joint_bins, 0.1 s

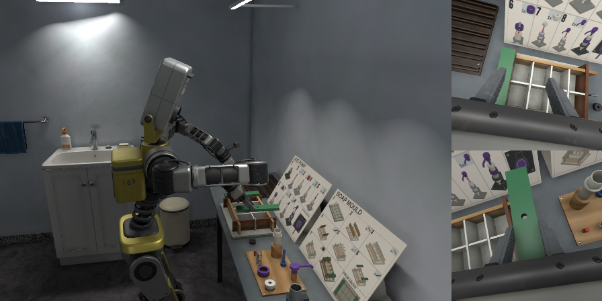R joints 91 12 -109 115 -132 93 121, 431 -28 957, 63 -16 -76, -23 -97 1, 39. L joints 103 64 -114 127 -131 57 70, 476 223 1004, 63 -10 -77, -15 -99 0, 66. Torso joints 454. Base. Camera -83 -1272 1620, 29 91 -29, 95 -30 0

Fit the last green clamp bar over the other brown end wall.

123 125 124 122 122 124 127 67 128 128 128 128 128 128 128 153 128 128 128 128
